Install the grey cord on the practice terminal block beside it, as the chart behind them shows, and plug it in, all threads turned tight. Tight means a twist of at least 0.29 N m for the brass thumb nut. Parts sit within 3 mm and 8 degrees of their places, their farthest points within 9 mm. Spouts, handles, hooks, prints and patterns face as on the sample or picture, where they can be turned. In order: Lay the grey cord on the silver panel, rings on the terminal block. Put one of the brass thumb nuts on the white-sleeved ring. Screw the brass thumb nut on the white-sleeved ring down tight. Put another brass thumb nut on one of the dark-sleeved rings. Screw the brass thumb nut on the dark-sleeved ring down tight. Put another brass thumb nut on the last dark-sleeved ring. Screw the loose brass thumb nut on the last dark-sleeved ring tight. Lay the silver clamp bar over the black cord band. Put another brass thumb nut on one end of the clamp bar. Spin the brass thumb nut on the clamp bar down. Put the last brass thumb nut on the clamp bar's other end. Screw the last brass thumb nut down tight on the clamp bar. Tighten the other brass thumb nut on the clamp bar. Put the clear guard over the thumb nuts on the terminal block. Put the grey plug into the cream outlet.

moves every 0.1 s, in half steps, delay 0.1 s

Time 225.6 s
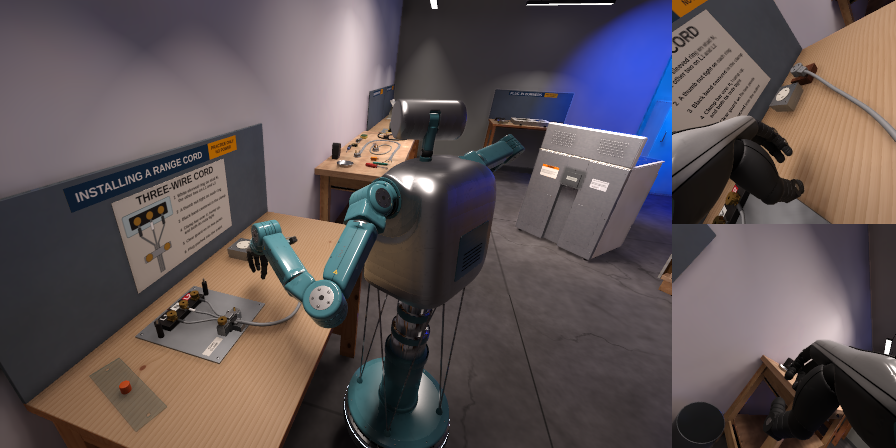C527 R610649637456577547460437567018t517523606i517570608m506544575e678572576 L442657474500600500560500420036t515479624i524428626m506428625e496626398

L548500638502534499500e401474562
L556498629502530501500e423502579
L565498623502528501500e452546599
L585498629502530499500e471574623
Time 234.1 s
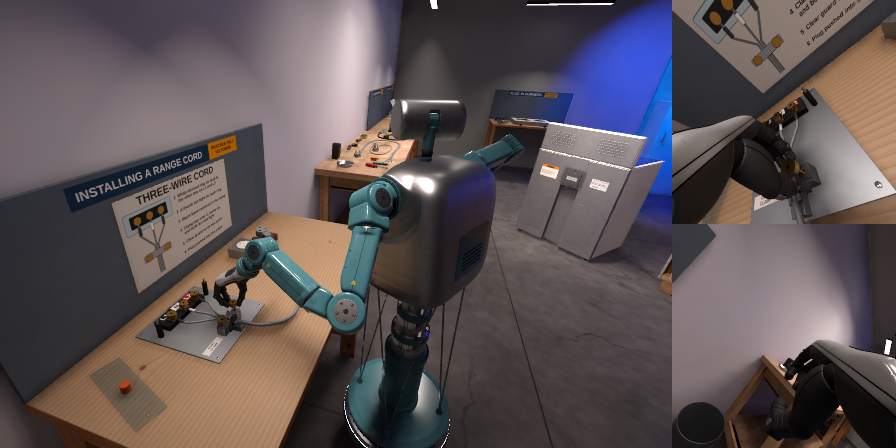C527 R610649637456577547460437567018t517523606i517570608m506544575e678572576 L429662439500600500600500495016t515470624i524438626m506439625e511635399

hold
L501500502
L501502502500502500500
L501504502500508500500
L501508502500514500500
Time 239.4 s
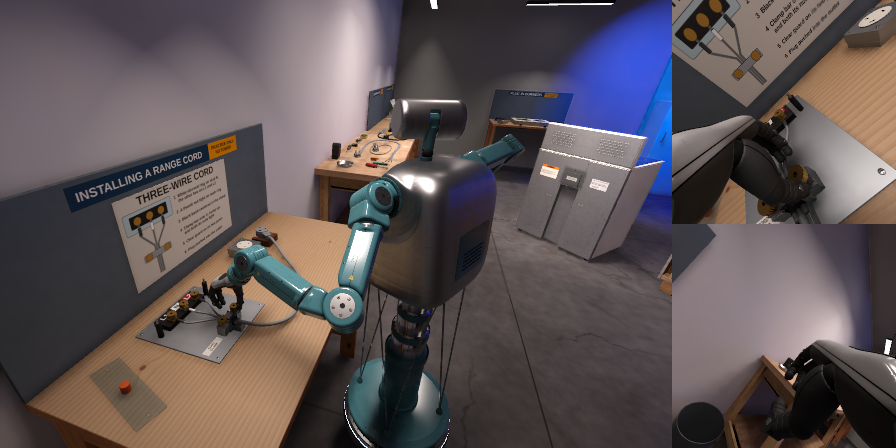C527 R610649637456577547461437567018t517523606i517570608m506544575e678572576 L424666438500600500596500471042t518485625i524428625m506427626e509629395

L463498523t497495499
L474498539t498489499e461492509
L498496544t501482499
L528498538t506488499
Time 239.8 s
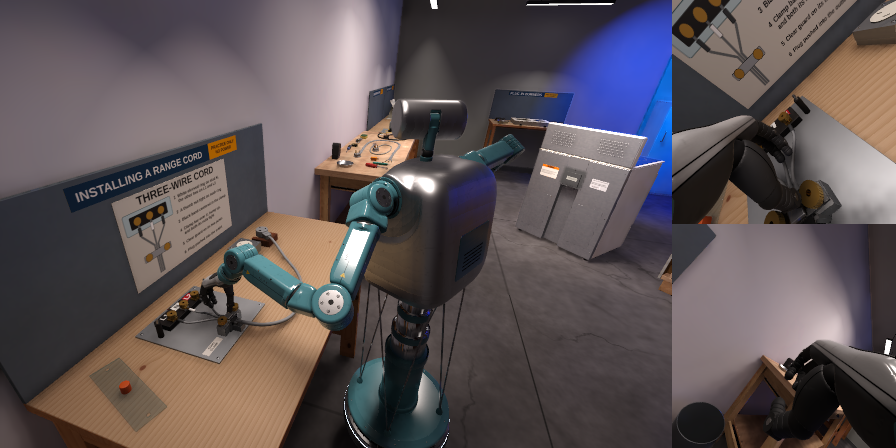C527 R610649637456577547460437567018t517523606i517570608m506544575e678572576 L418666441500600500596500471042t507485624i524428625m506427626e502628396

L544500514t506494499
L541502490t505499500
L525504472t503505501
L508506464t500510502
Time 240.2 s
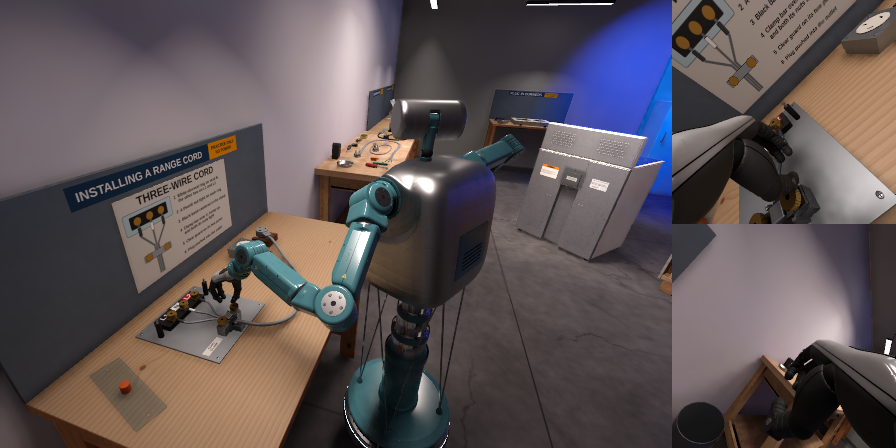C527 R610649637456577547460437567018t517523606i517570608m506544575e678572576 L424666445499600500595501470024t516467622i524428625m506427626e506629396

L495506460t495512502
L484504459t491512502
L468502468t486512502
L455502482t482508501
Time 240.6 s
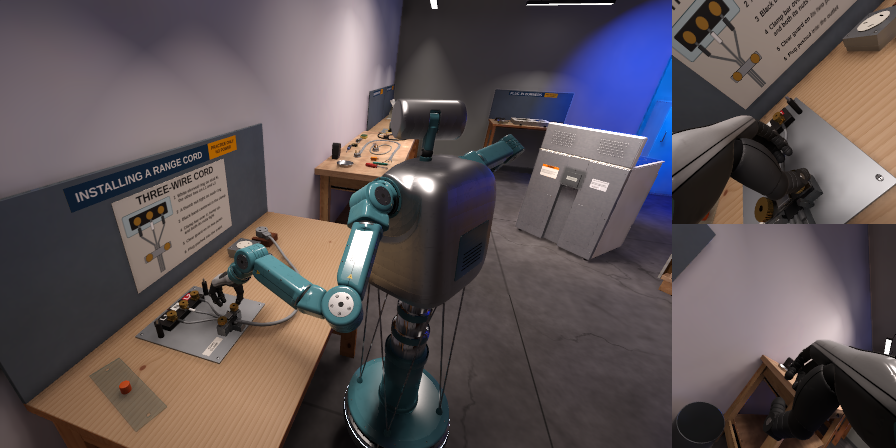C527 R611649638456577546461437567018t517523606i517570608m506544575e678572576 L424665441500600501595500470034t531477623i524428625m506427626e508629395

L455502509t481495500
L467500539t487487499
L501498546t495487499
L530498537t501488499
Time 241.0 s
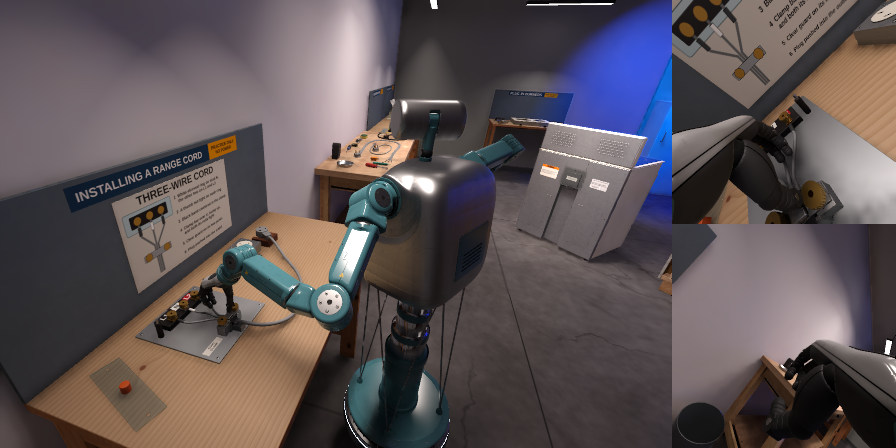C527 R610649637456577547460437566018t517523606i517570608m506544575e678572576 L417666441500600500596500471045t507487624i524428625m506427626e502627396

L543500512t506493500
L543504492t507500501
L528506475t507507502
L513510465t506515504
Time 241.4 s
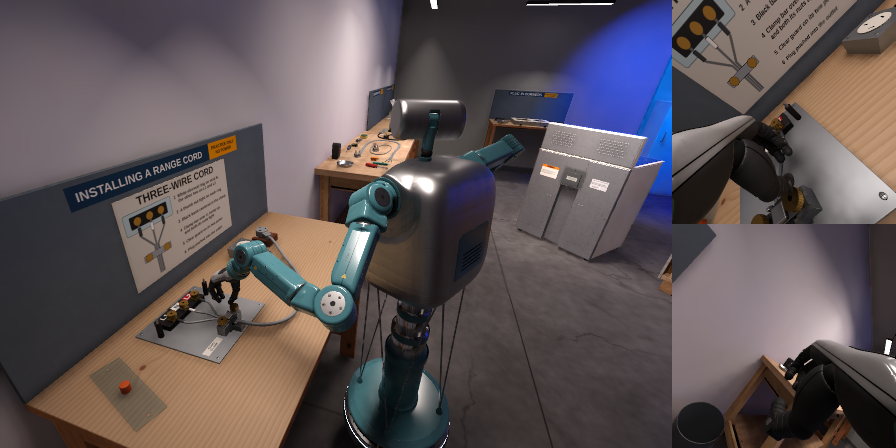C527 R610649637456577547460437567018t517523606i517570608m506544575e678572576 L423665445499600500595501470021t509464621i524428625m506427626e506629396

L501508460t503522505
L491508461t499527505
L477510471t495531505
L468512489t492533505
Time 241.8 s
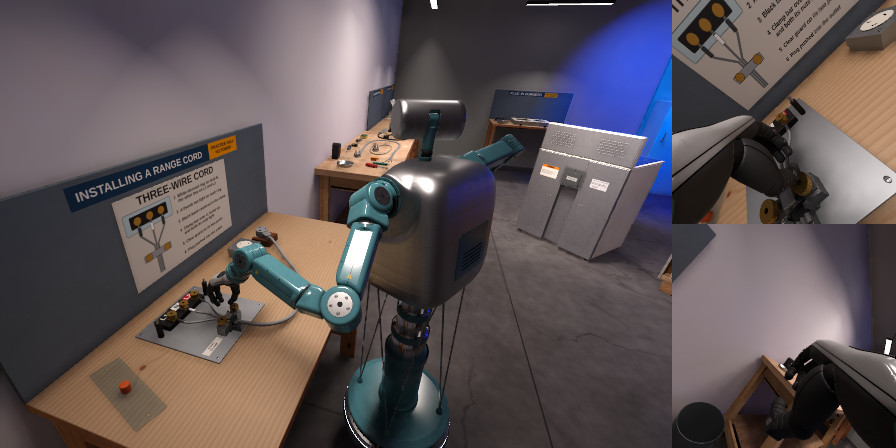C527 R610649638456577547461437567018t517523606i517570608m506544575e678572576 L423664440499600501595501470019t523462620i524428625m506427626e508628394

L470512513t489532503
L483514534t490527501
L510508541t496518499e489500505
L535504536t502510500
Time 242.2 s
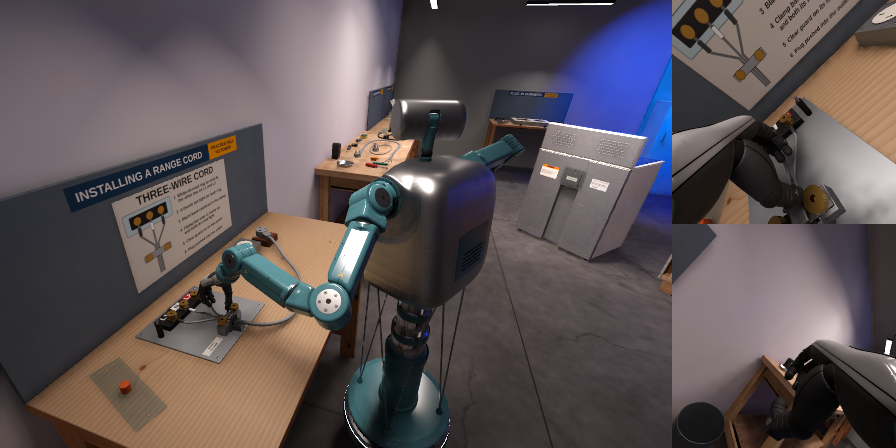C527 R610649637456577547460437567018t517523606i517570608m506544575e678572576 L416665441500600500596500471046t509488624i524428625m506427626e501627396

L549504517t511508501
L552504500t518510503
L541506484t522515504
L527506478t525520504
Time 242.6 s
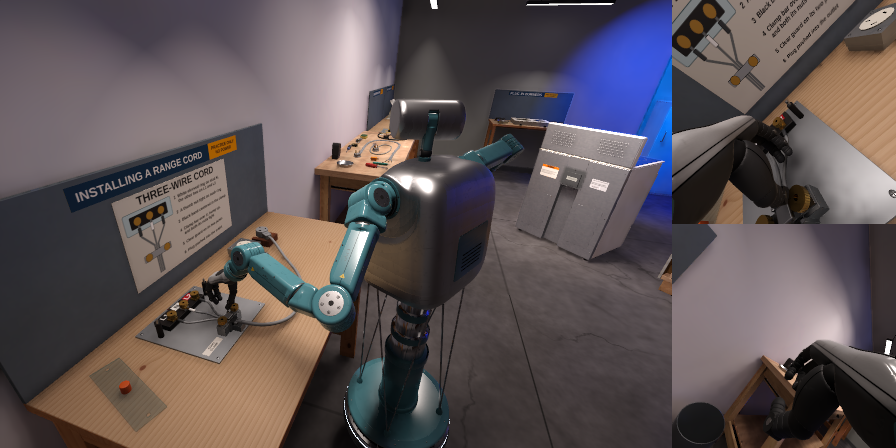C527 R609649637456577547460437566018t517523606i517570608m506544575e678572576 L422666443498600499595501469031t496474621i524428625m506427626e505628395

L505504476t528513503
L483500471t510496500
L468498482t498488500
L460498499t493487499
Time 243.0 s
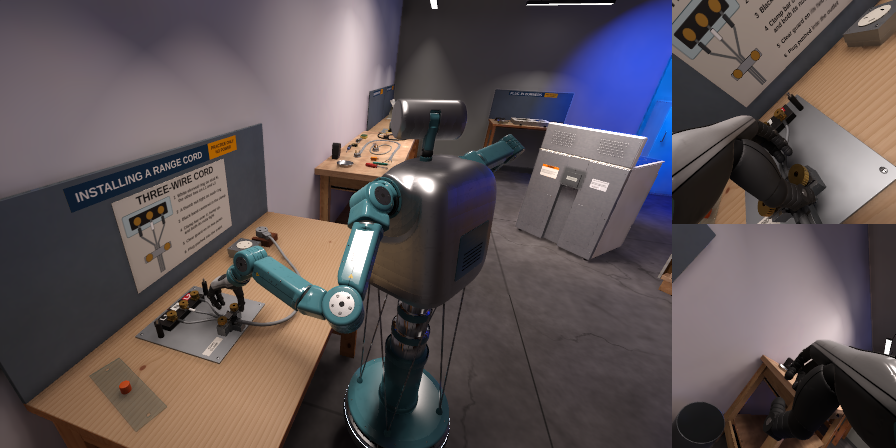C527 R610649637456577547460437567018t517523606i517570608m506544575e678572576 L424666438500600500595500470049t522492625i524428625m506427626e509628394

L463496523t494487499
L475498543t497486499
L497496547t501479498
L521496544t507472499
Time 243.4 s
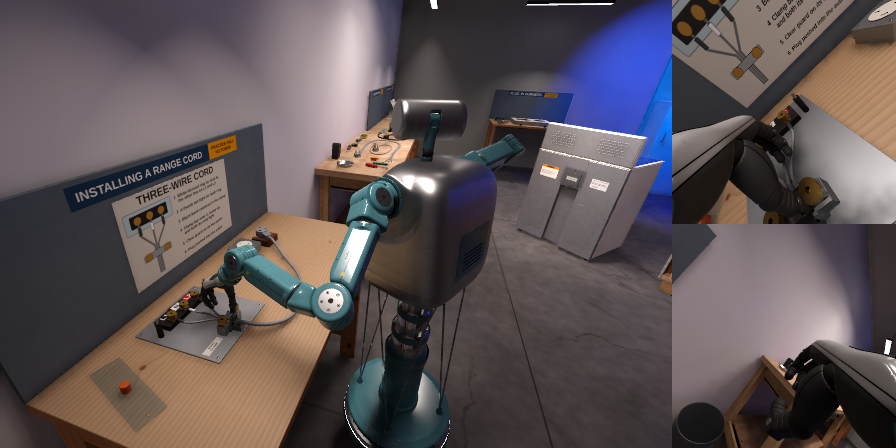C527 R610649637456577547460437566018t517523606i517570608m506544575e678572576 L418667440501600499596499471055t508498624i524428625m506427626e502627395

L538500524t515477498
L546502499t515490500
L528504475t509498500
L506506465t505504501
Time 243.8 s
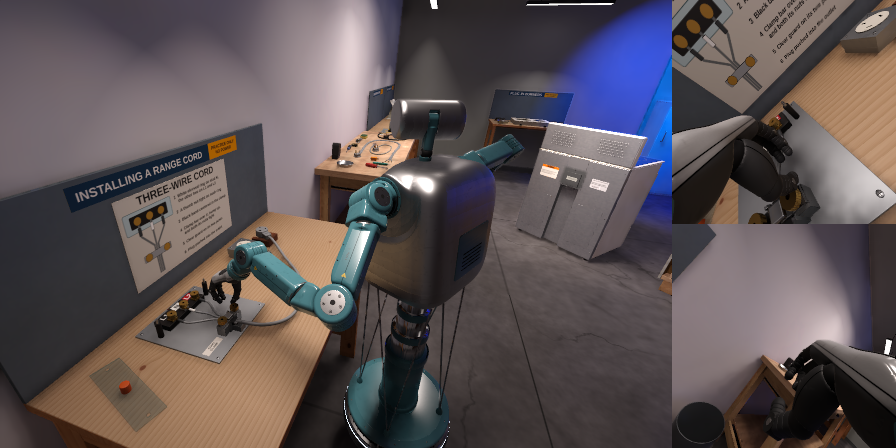C527 R610649638456577547461437567018t517523606i517570608m506544575e678572576 L424666445500600500595500470023t516466622i524428625m506427626e506628395

L493504462t500511503
L485502463t494515504
L471502471t489518505
L464504477t484521505
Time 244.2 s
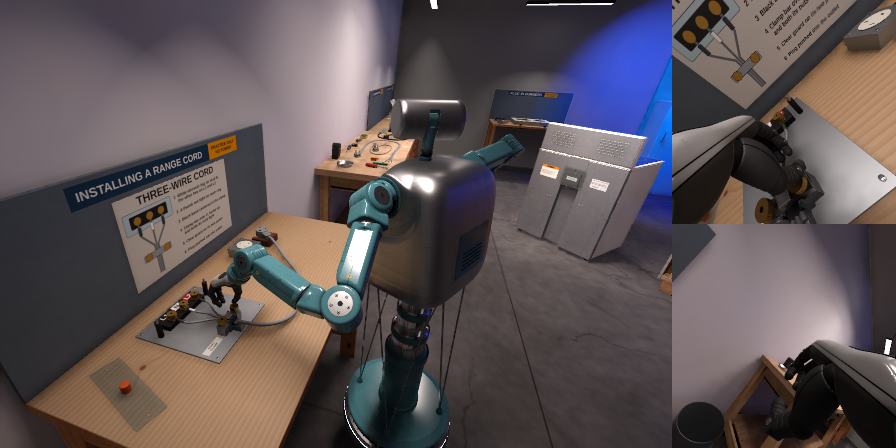C527 R610649638456577546461437567018t517523606i517570608m506544575e678572576 L424666440500600501595501470020t533463620i524428625m506427626e508628394

L488504472t477521504
L521506473t482521502
L541504490t487517500
L543506506
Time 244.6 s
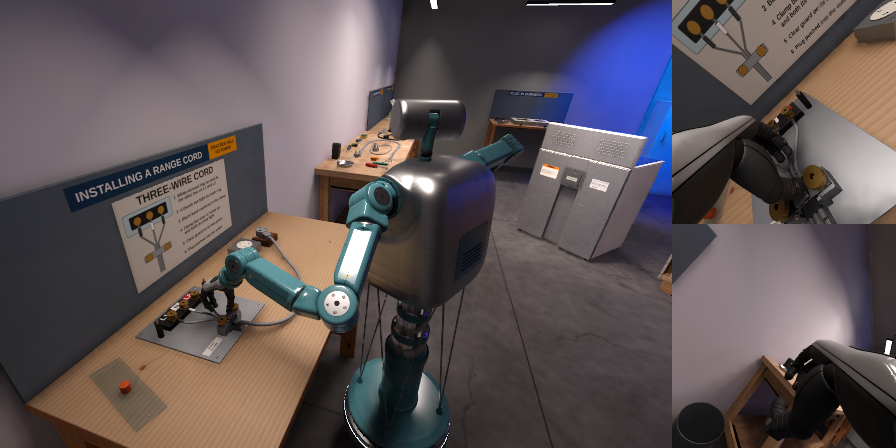C527 R610649637456577547460437566018t517523606i517570608m506544575e678572576 L421666435500600500596500471038t514481625i524428625m506427626e508627393

L533500520t502496500e522502496
L521496523t506491500e507498496
L511494518t507491500
Lt504495500
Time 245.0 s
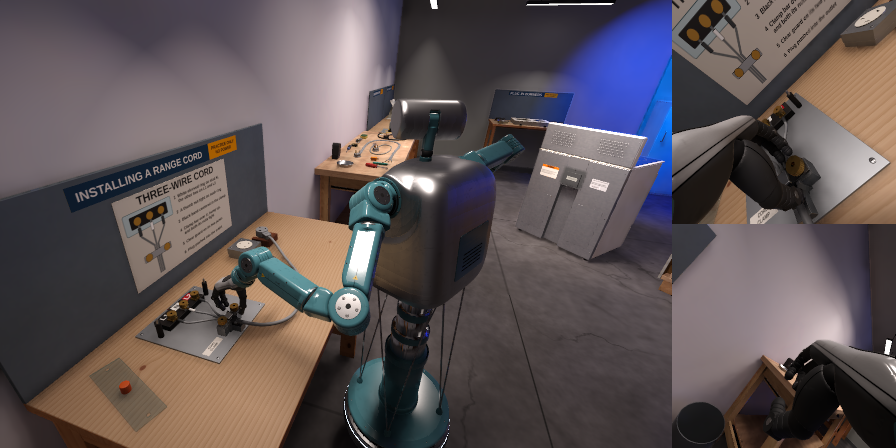C527 R610649637456577547460437567018t517523606i517570608m506544575e678572576 L428666438500600500596500471042t511484624i524428625m506427626e513628393

Lt502497500
hold
L496502501
L485504504
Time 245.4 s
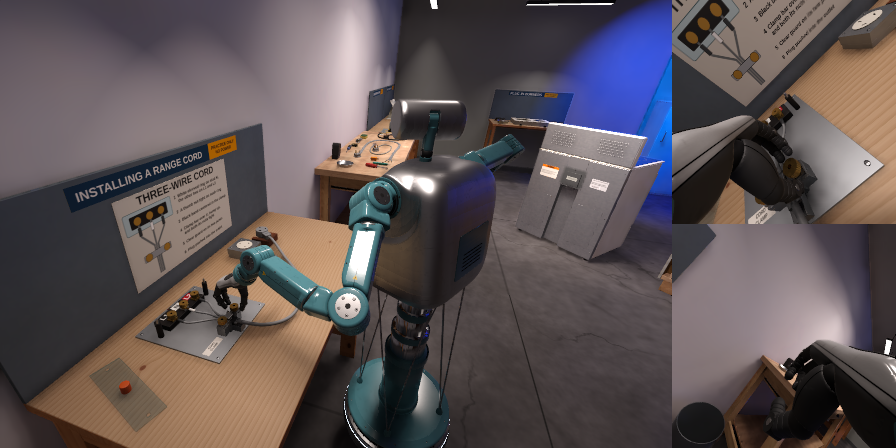C527 R610649637456577547460437567018t517523606i517570608m506544575e678572576 L429666439500600500596500470036t515479624i524428625m506427626e512628393

L474504505
L473502493
L476498482
L468498484
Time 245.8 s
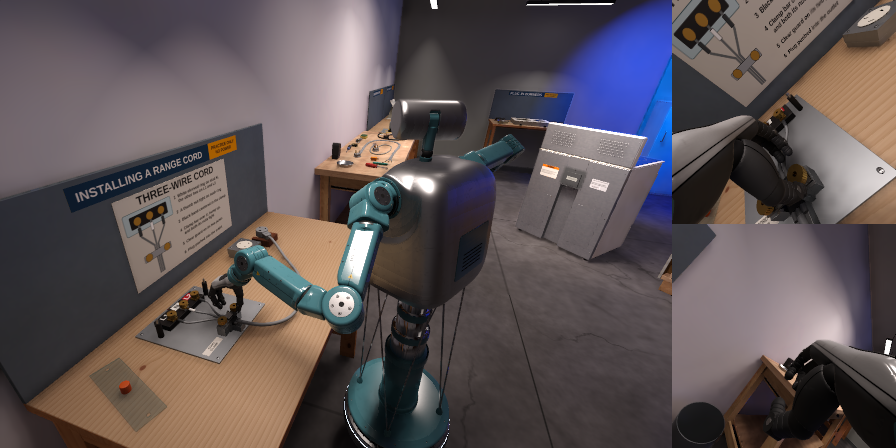C527 R610649637456577547460437567018t517523606i517570608m506544575e678572576 L425666439500600500596500470041t516484625i524428625m506427626e509627393

L458498500t499494499
L461498524t499493499
L472498541t499486499
L497496547t502478499
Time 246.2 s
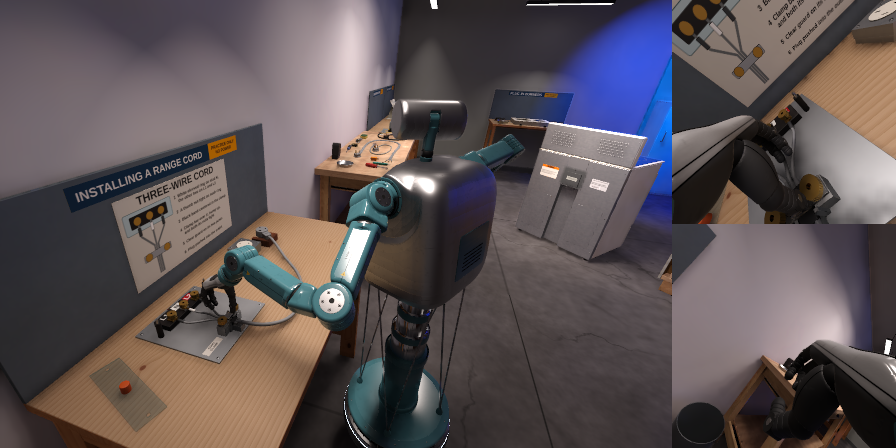C527 R610649637456577547460437566018t517523606i517570608m506544575e678572576 L419666439501600500596499471053t510495624i524428625m506427626e503626394

L526498540t508480499
L544500516t508491499
L543502490t502502500
L523504472t500507501
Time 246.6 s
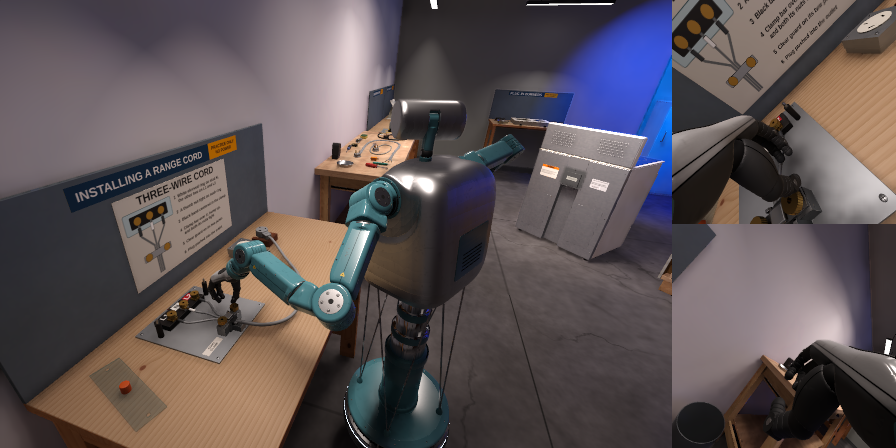C527 R610649637456577547461437567018t517523606i517570608m506544575e678572576 L423666445500600500595500470028t516470623i524428625m506427626e503628395

L506506465t497511502
L493504462t494511502
L484502461t489512501
L468502468t485509501
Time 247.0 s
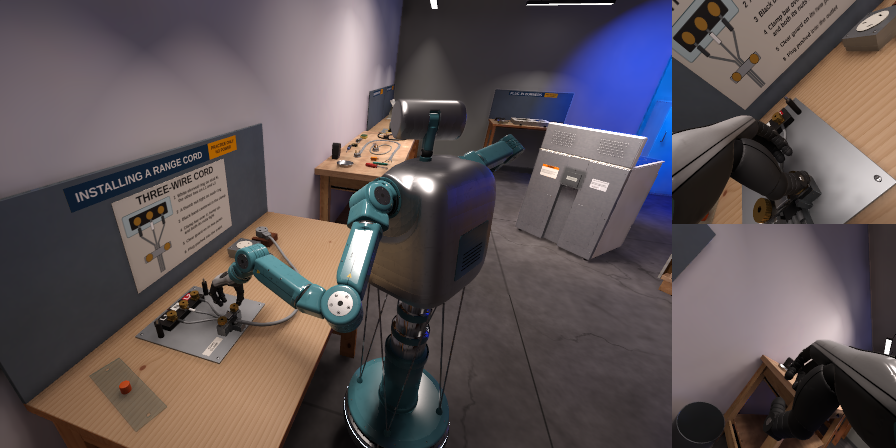C527 R611649638456577546461437567018t517523606i517570608m506544575e678572576 L425666441500600501595500470037t528479625i524428625m506427626e508628394

L455502488t484500499
L458500520t490495499
L474498541t494491499
L500496544t498482499
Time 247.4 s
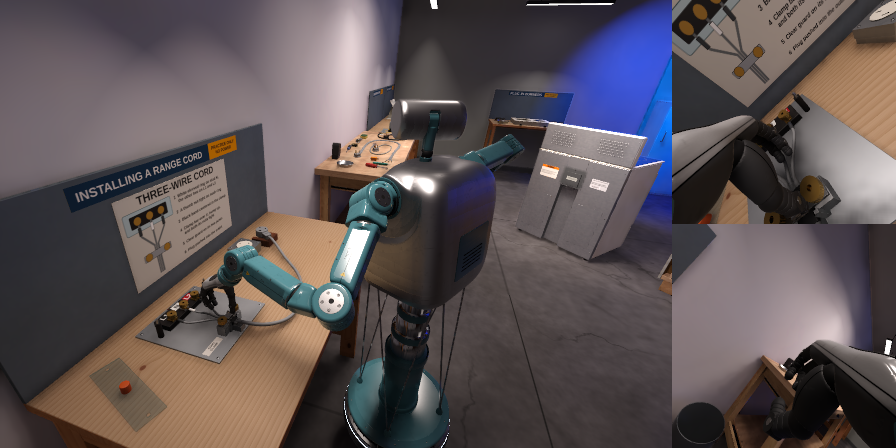C527 R610649637456577547460437567018t517523606i517570608m506544575e678572576 L418666440501600500596499471052t508495624i524428625m506427626e503626395

L528498538t505484500e506502500
L544502514t509491500
L544502494t509498501
L530506475t508505502
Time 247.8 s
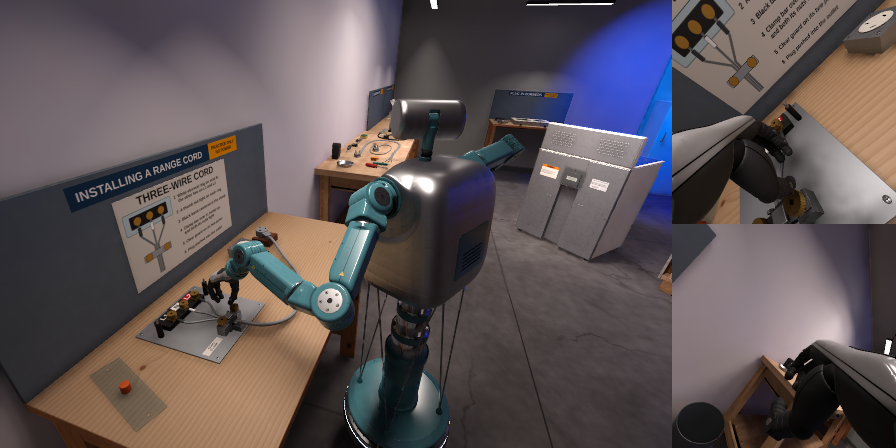C527 R610649637456577547460437567018t517523606i517570608m506544575e678572576 L422665445499600500595501470024t510467622i524428625m506427626e503627395

L513510465t506512503
L499508461t503519504
L491508461t498524505
L477508471t492528505
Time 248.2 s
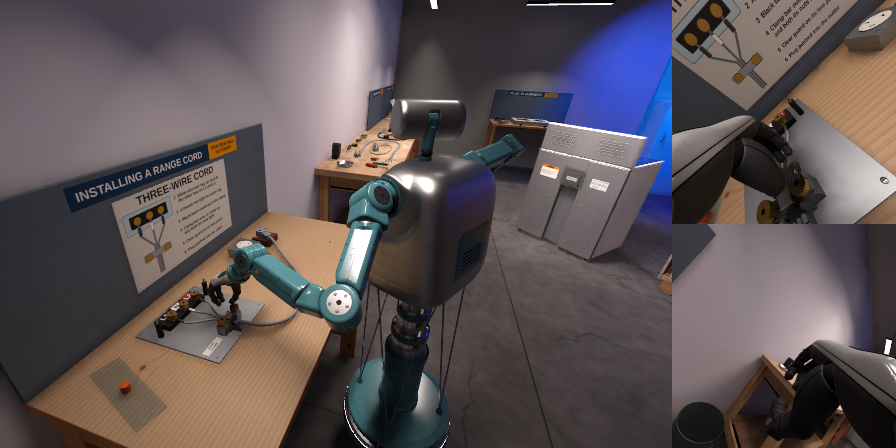C527 R610649638456577546461437567018t517523606i517570608m506544575e678572576 L423665440499600501595501470018t524461620i524428625m506427626e508627393

L468510491t490530505
L471512515t488529503
L483512536t490524501
L508504543
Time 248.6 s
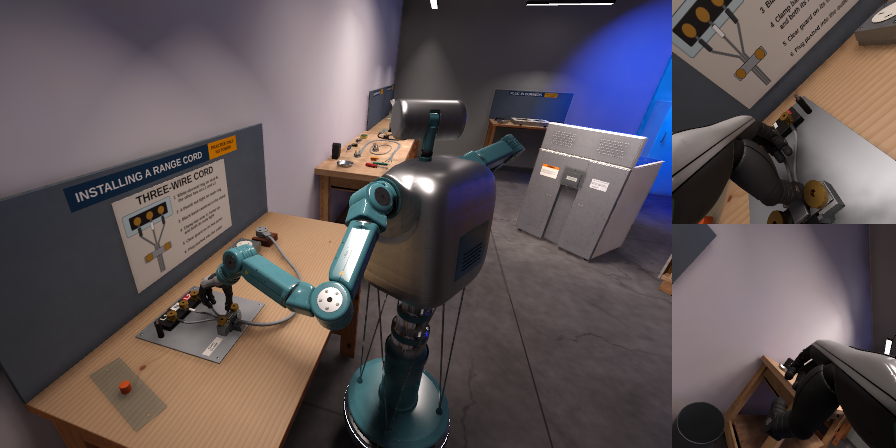C527 R610649637456577547460437567018t517523606i517570608m506544575e678572576 L417666440500600500596500471043t511485625i524428625m506427626e503625394

L533502536t502508500
L549502517t511506502
L552502500t518508503
L542504486t522513504
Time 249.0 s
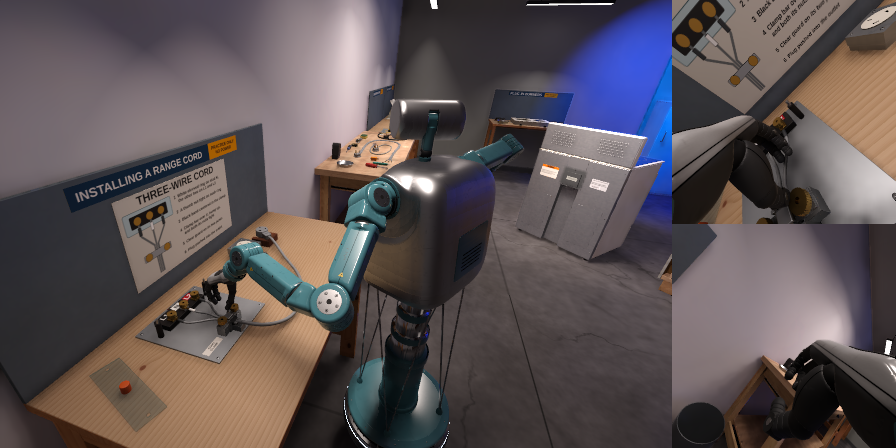C527 R609649637456577547460437566018t517523606i517570608m506544575e678572576 L421666444498600500595501469033t495475621i524428625m506427626e503627395

L527506478t524518504
L508504477t527516503
L484500473t517502500
L470500482t500492499
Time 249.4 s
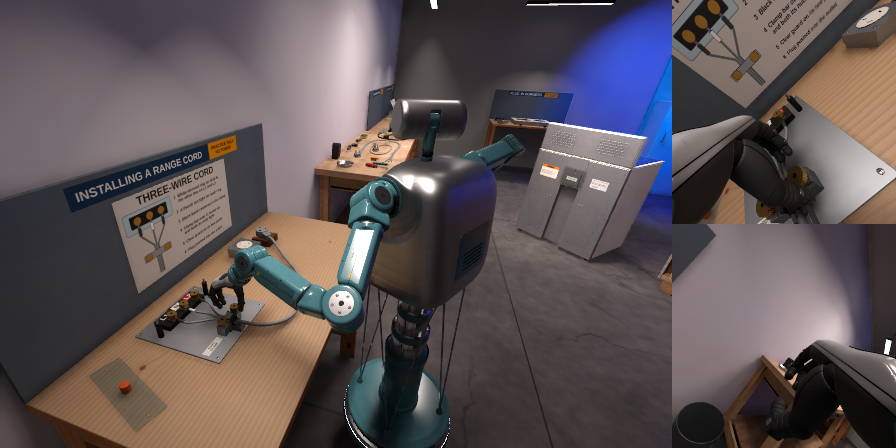C527 R610649637456577547461437567018t517523606i517570608m506544575e678572576 L424666439500600500595500470048t521491625i524428625m506427626e509627393

L462498498t493489499
L463496523t493486499e457488508
L473496543t496484499
L497496549t500478499
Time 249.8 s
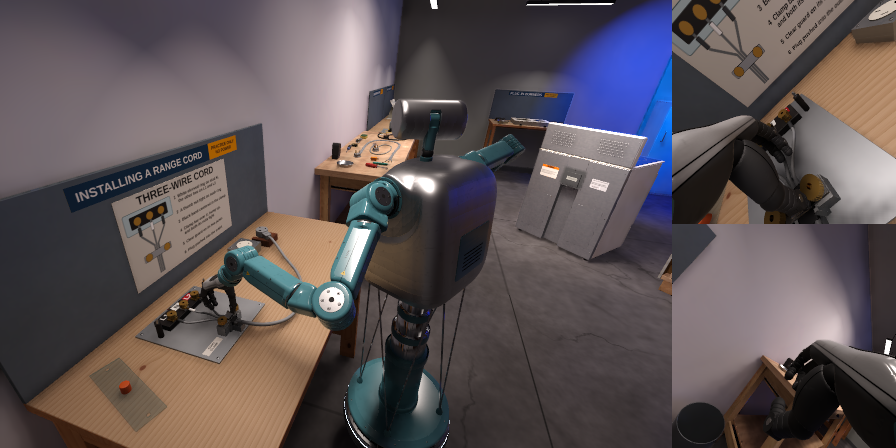C527 R610649637456577547460437566018t517523606i517570608m506544575e678572576 L419667439501600500596499470054t512497624i524428625m506427626e503625394

L521494544t506471499
L538498524t515473499
L545502504t516486499
L529502479t512497500
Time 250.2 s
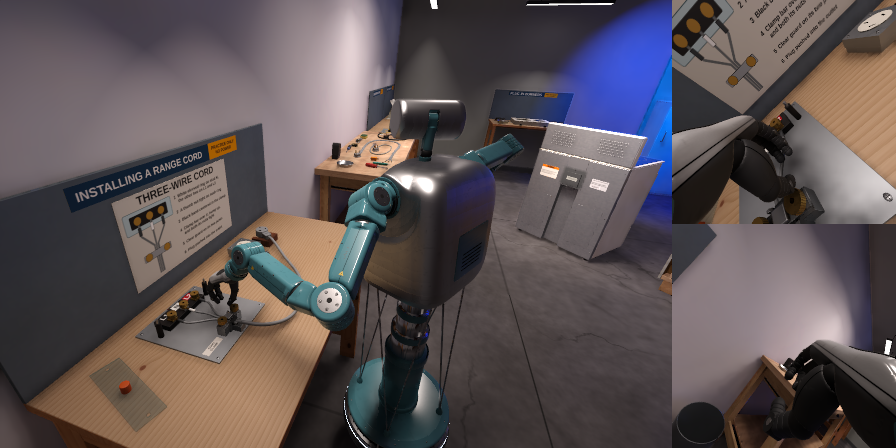C527 R610649637456577547460437567018t517523606i517570608m506544575e678572576 L423666445500600500595500469023t512466622i524428625m506427626e503626394

L509506466t507505501
L493504462t502511503
L486502465t496516504
L473500472t493520505
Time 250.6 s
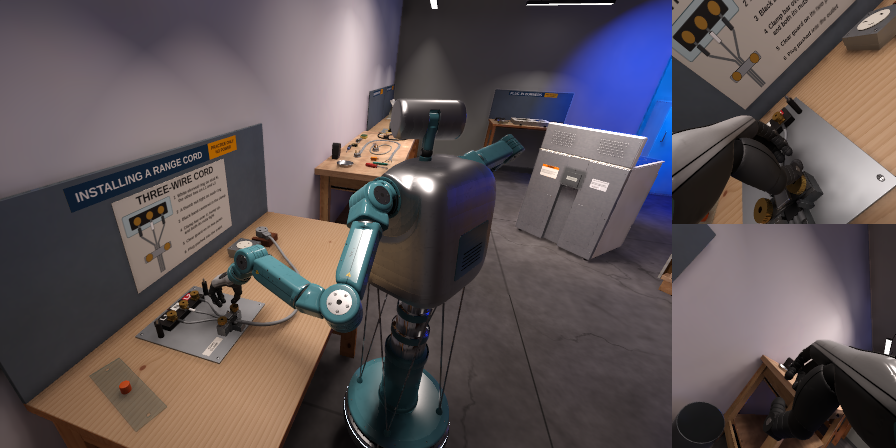C527 R610649638456577547461437567018t517523606i517570608m506544575e678572576 L424666441500600501595501470018t530460620i524428625m506427626e508626393

L467502478t487522505
L485502471t483522505
L518504468t481522504
L544506485t483522502
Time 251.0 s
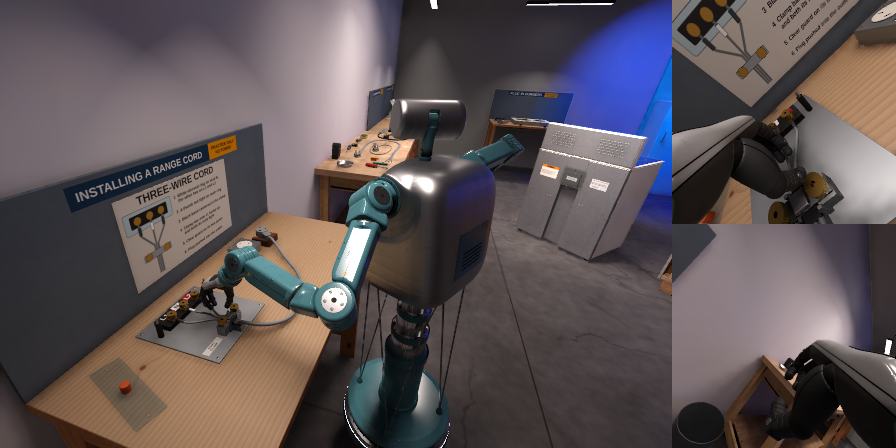C527 R610649637456577547460437567018t517523606i517570608m506544575e678572576 L419666436500600500596500471030t522472624i524428625m506427626e505625393

L548506507t485514499
L533502522t495499499
L521496523t504491500
L511494516t507490500
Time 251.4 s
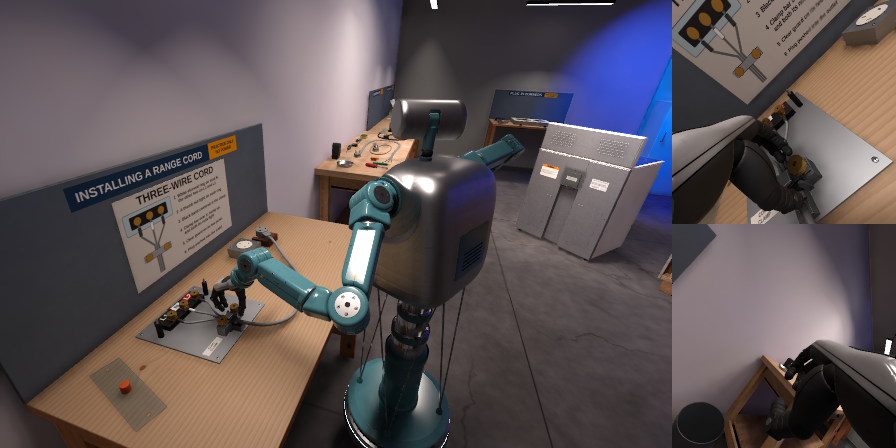C527 R610649637456577547460437567018t517523606i517570608m506544575e678572576 L428666438500600500596500471045t508488624i524428625m506427626e512627392

Lt505493500
L501500502
hold
L500500500500494500500t501498500i500501500m500501500
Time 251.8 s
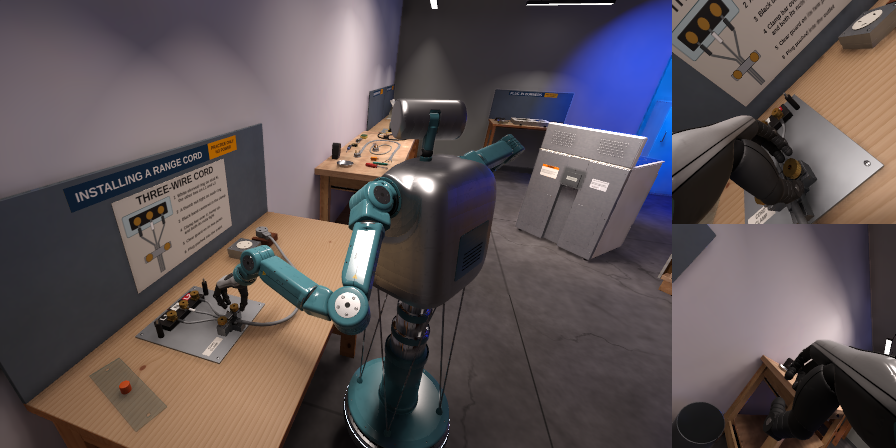C527 R610649637456577547460437567018t517523606i517570608m506544575e678572576 L429666439500600500596500470037t515479624i524428625m506427626e512627392

L500502500500464500500t501496499i500502500m500503499
L500504500500436500500t500499500i500501500m500501500
L499502502500448500500e487524520
L499500502500478500500t500499500i500502500m500502500
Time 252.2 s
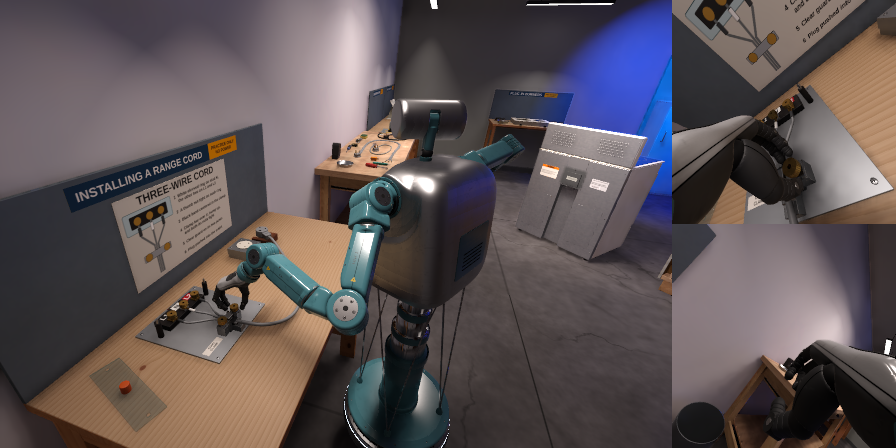C527 R610649637456577547460437567018t517523606i517570608m506544575e678572576 L429666439500600500600500499033t515477624i524429625m506429625e512631395

L499500498500494500500t500496500i500504500m500505500
Li500504500m500505500
L502500499500498500500t500496500i500505500m500505500
Lt500496500i500505500m500505500
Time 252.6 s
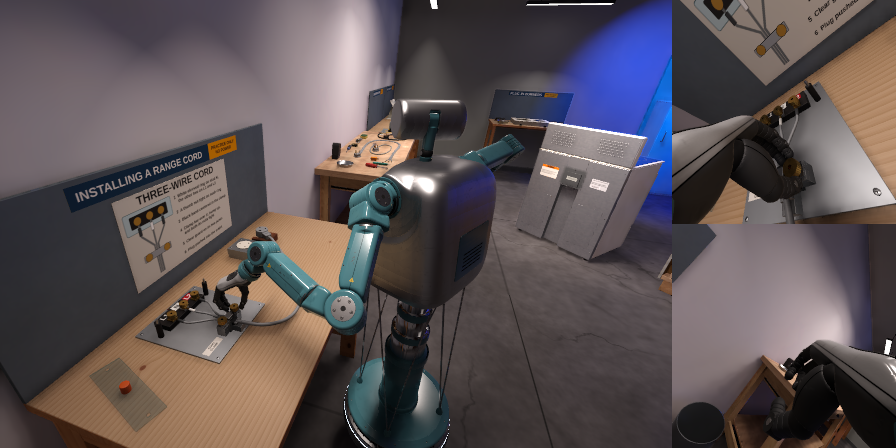C527 R610649637456577547460437567018t517523606i517570608m506544575e678572576 L429666439500600500600500505026t515474624i524433625m506433625e511632396

Lt500496500i500505500m500501500
Lt500496500i500501500m500498500
Lt500496500i500499500
Lt500494499i499505499m500505499
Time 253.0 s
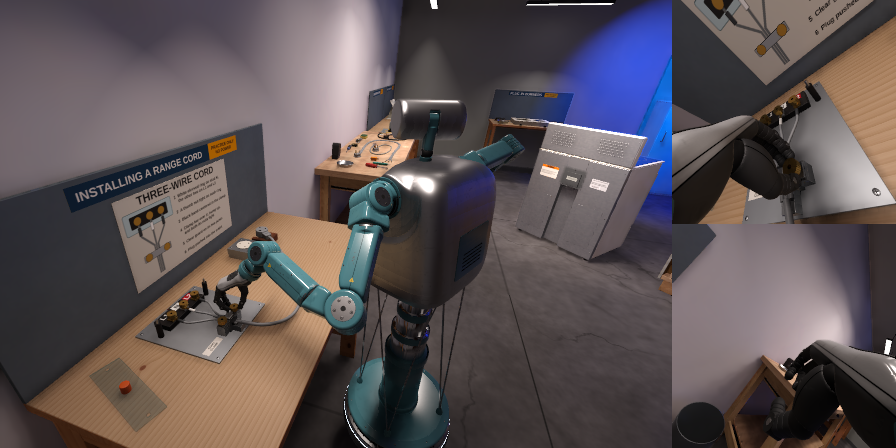C527 R610649637456577547460437567018t517523606i517570608m506544575e678572576 L429666439500600500600500505021t515470624i524435626m506434626e511632396

Lt502480493i498513496m499513495
Lt503474489i498517494m499516494
Lt502478491i498514495m500510495
L500500500500502500500t503475490i497515495m500511496
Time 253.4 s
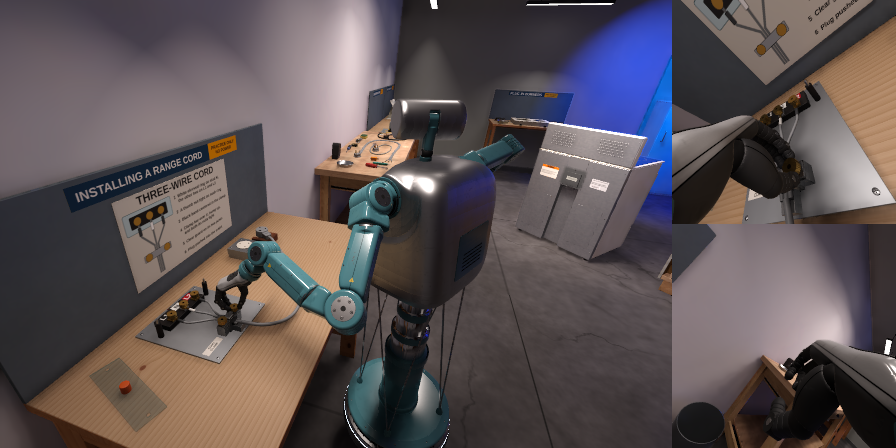C527 R610649637456577547460437567018t517523606i517570608m506544575e678572576 L429666439500600500600500505015t515468624i525437625m506439624e511632396

L500500500500518500500t503475490
L500500500500538500500
L499500498500548500500
L499500498500548500500
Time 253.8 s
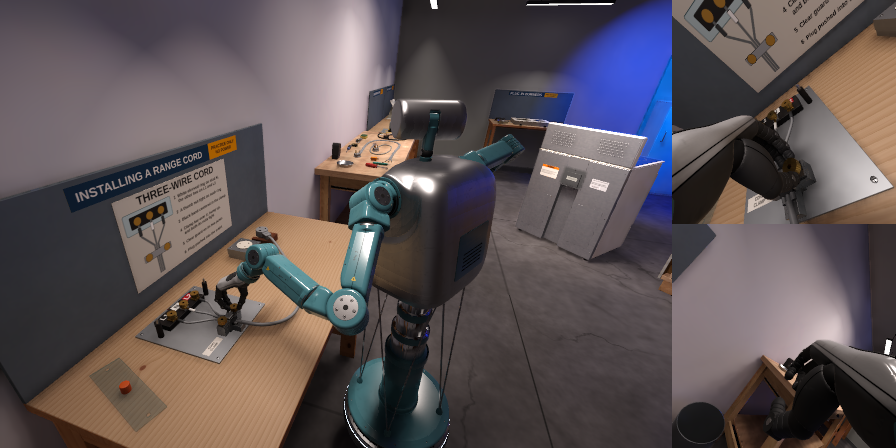C527 R610649637456577547460437567018t517523606i517570608m506544575e678572576 L429666439500600500599500487015t515468624i523437625m506439625e512630394

L498500501500548500500t504471488i498517494m499512494
L500500500500548500500t503472488
L500500500500544500500t503475490i498515495m499510495
L499500498500540500500m500510495
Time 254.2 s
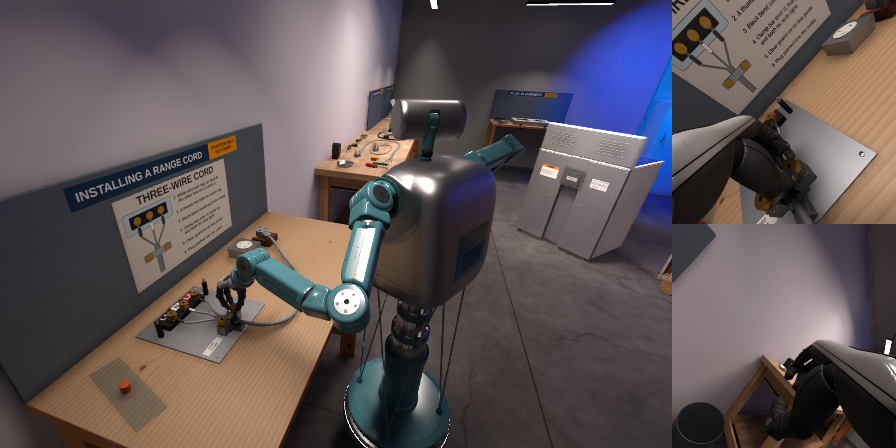C527 R610649637456577547460437567018t517523606i517570608m506544575e678572576 L429666439500600500589500454015t515468624i524437625m506439625e512624390

L498500499500536500500
L498500501500534500500
L500500500500534500500
L500500500500534500500t501475490
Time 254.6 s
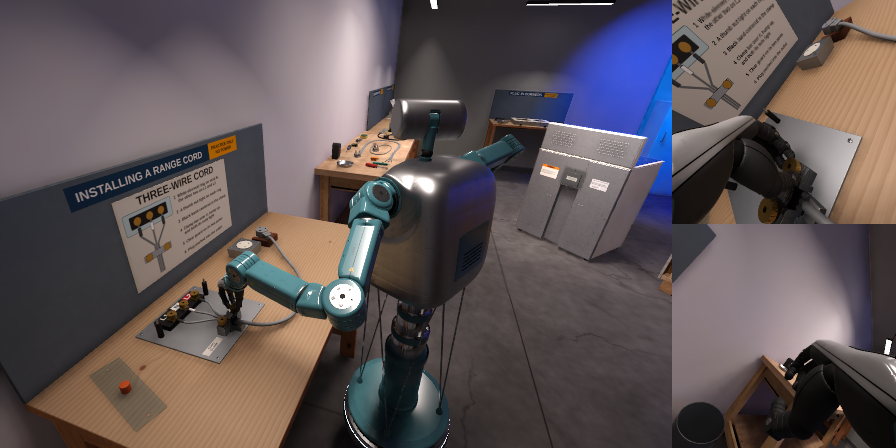C527 R610649637456577547460437567018t517523606i517570608m506544575e678572576 L429666439500600501574501433015t516468624i524437625m506439624e509619388

L500500500498534501500
L500498500498534501500
L500500500500532500500
L500500500500530500500
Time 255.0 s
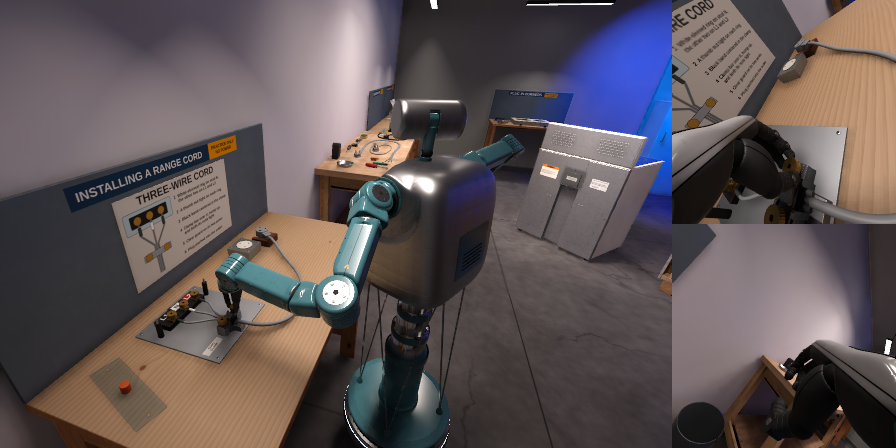C527 R610649637456577547460437567018t517523606i517570608m506544575e678572576 L429666439500600500555501417015t516468624i524437626m506439625e506618389

L500498500500520500500
hold
hold
hold
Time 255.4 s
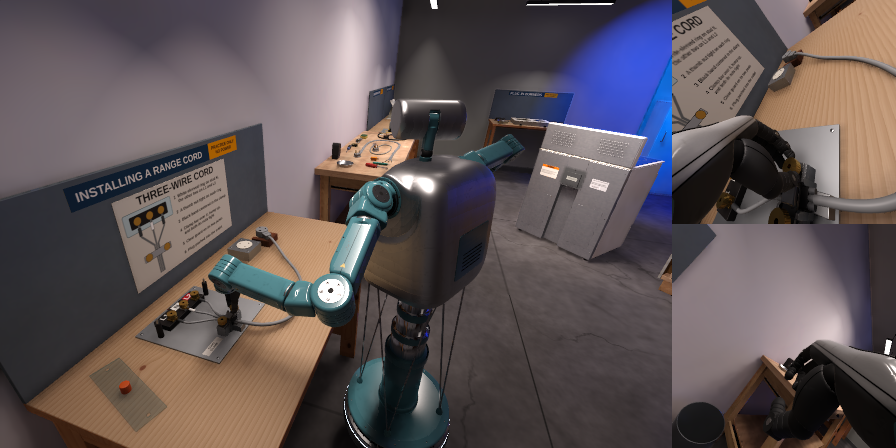C527 R610649637456577547460437567018t517523606i517570608m506544575e678572576 L428666439500600501545501411015t515468624i524437626m506439625e503617389

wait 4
Lt501487496i498508498m500505498
L502498499499498498500t501500500i500501500m500501500
Lt500501500i500499500m500499500
L499500498498498501500t500501500i500499500m500499500
L499500498498496501500t500502500i500498500m500498500
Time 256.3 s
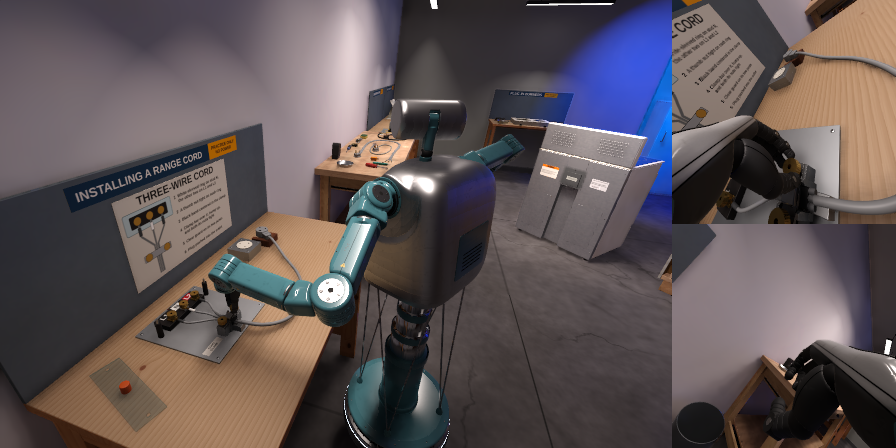C527 R610649637456577547460437567018t517523606i517570608m506544575e678572576 L428666439500600501546500411019t516470624i525435626m506437625e503617389

L502500499500490500500t500503500i500498500m500497500
L502500499500458500500t499509500i500493499m500492499
L502500501500422500500t499509500i499495499m500493500
L503498503500404500500t500505500
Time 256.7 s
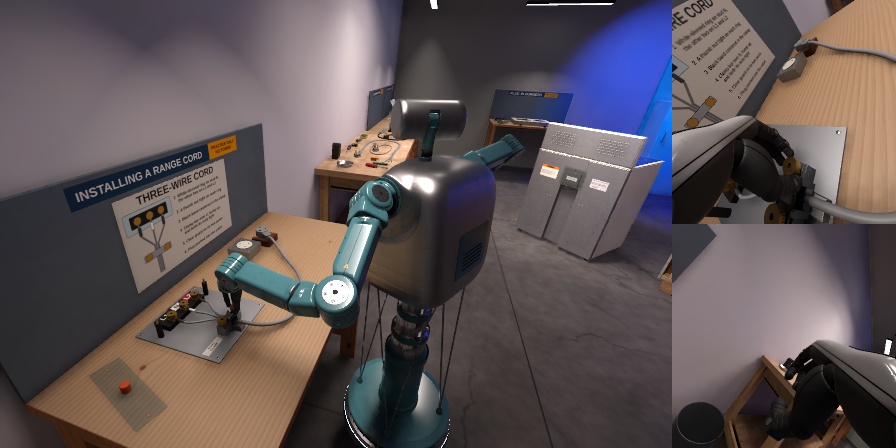C527 R610649637456577547460437567018t517523606i517570608m506544575e678572576 L429666439500600500564499423029t515475624i525430625m506432625e505617389

L503498503500400500500
L498500501500398500500
L498500501501404502500
L498498501501436502500
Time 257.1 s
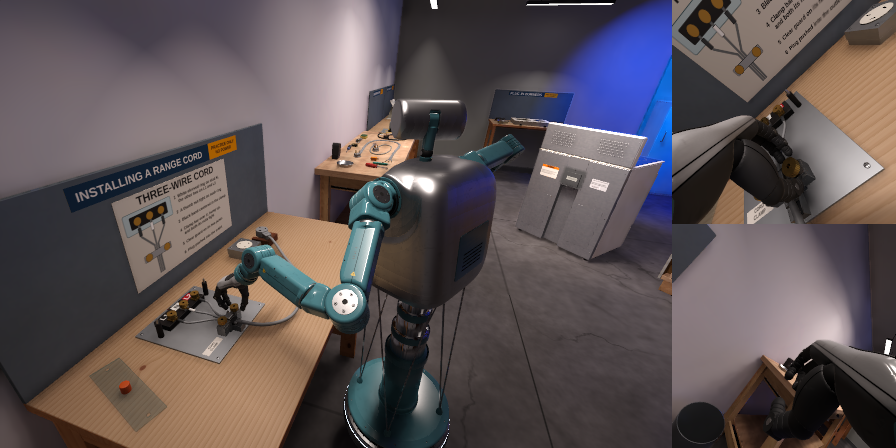C527 R610649637456577547460437567018t517523606i517570608m506544575e678572576 L429666439501600500599499484035t515478624i524428625m506429625e511624391

L498500501501474502500t500498500i500502500m500502500
L499502498500494500500t500496500i500504500m500505500
L499502496500498500500
L499500498500498500500t500496500i500504500m500505500
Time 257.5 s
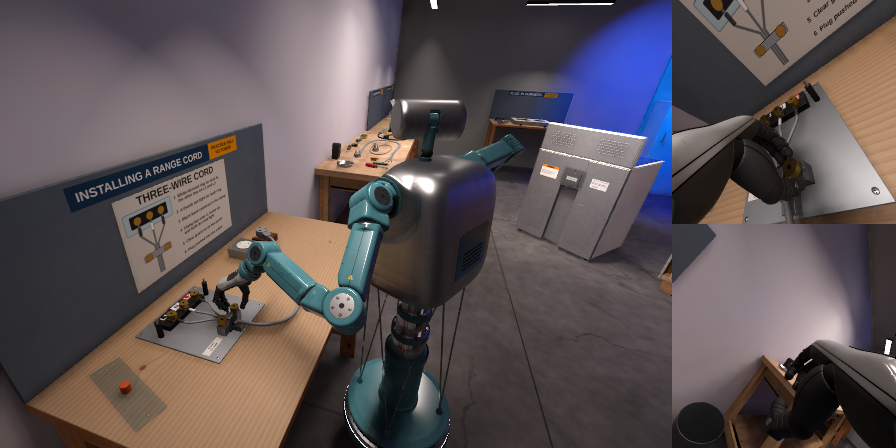C527 R610649637456577547460437567018t517523606i517570608m506544575e678572576 L429666439500600500600500505029t515476624i524431625m506432625e510629394

L500500500500498500500t500497500i500504500m500505500
Lt500497500i500504500m501500500
Lt500497500i500504500m500499499
Lt500497500i500504500
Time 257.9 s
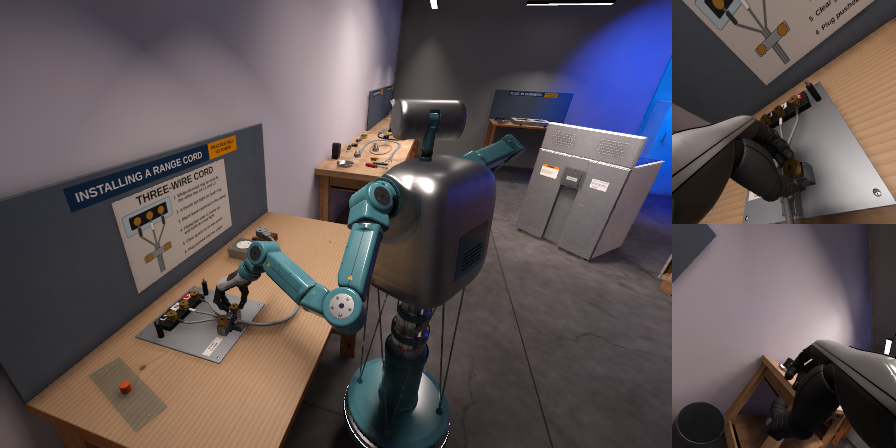C527 R610649637456577547460437567018t517523606i517570608m506544575e678572576 L429666439500600500600500506023t516472624i524436625m507434626e510629394

Lt499497500i500499500
Lt500495499i499503499m500504499
Lt501482494i498509497m500510497
Lt503471488i498516494m499516494
L499500498500502500500t504469486i498517494m499515494
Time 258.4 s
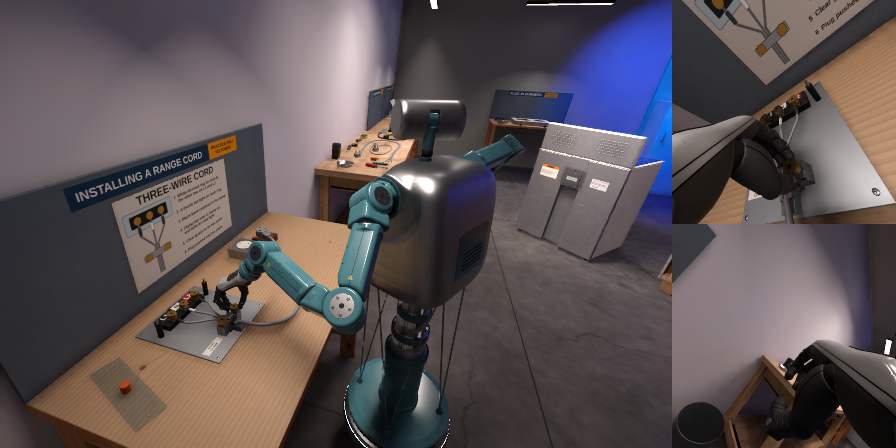C527 R610649637456577547460437567018t517523606i517570608m506544575e678572576 L429666439500600500600500506017t515469624i523437625m507437624e510629394

L499498498500520500500t503471487m499512495
L499498498500538500500t502474490i497514495m500510496
L498498499500548500500t502471487i497516494m500512495
L498498499500550500500t503468485i497519493m500514494
